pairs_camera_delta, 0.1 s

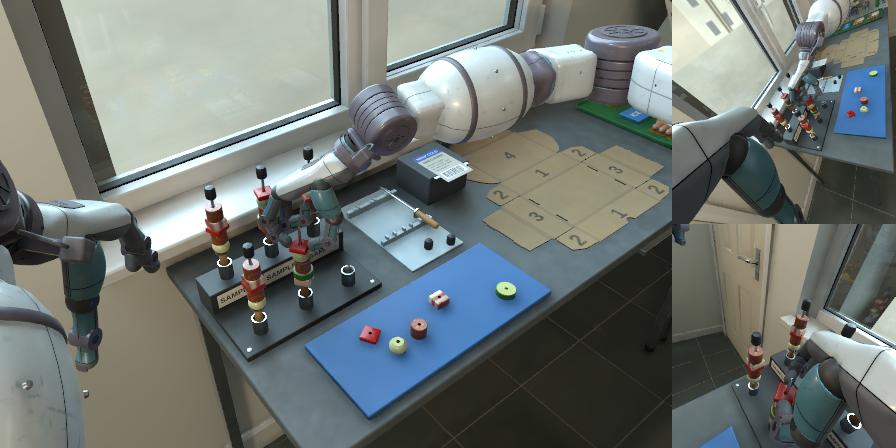R -60 39 960, -6 94 33, -95 -16 26, 15, tips 24 33 134, 26 80 136, 9 56 79. L -242 87 639, 3 78 62, -15 62 -77, 119, tips 22 14 152, 30 -130 154, 6 -130 154. Base. Camera 1576, -3 -78 -62

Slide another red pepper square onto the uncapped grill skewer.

R: position x=+1 y=-11 z=-7 rotation rx=+0.0 ry=+0.4 rz=+0.3 grip=+9 thumb thumb_x=+0 thumb_y=-7 thumb_z=-1 index index_x=-1 index_y=+8 index_z=-1 middle middle_x=+0 middle_y=-1 middle_z=+4 | L: position x=+0 y=+0 z=+0 | base forward=+0 left=+0 turn_left=+0.0
